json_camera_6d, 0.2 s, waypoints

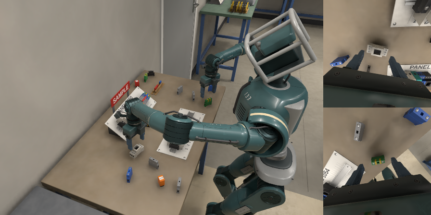R 271 -84 1481, 0 79 61, 83 -34 44, 78. L -117 160 1173, -1 80 60, 60 -48 64, 72. Base. Camera 915, 1 -79 -61
{"right": {"position": [0.271, -0.084, 1.481], "rotation": [-0.558, -0.509, 0.656, 0.830, -0.339, 0.443], "gripper": 0.078}, "left": {"position": [-0.117, 0.160, 1.173], "rotation": [-0.800, -0.365, 0.476, 0.600, -0.479, 0.641], "gripper": 0.072}, "base": [0.000, 0.000, 0.000]}

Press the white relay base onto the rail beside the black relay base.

{"right": {"position": [0.271, -0.084, 1.481], "rotation": [-0.557, -0.510, 0.656, 0.831, -0.339, 0.441], "gripper": 0.078}, "left": {"position": [-0.117, 0.164, 1.176], "rotation": [-0.800, -0.365, 0.476, 0.600, -0.479, 0.641], "gripper": 0.072}, "base": [0.000, 0.000, 0.000]}
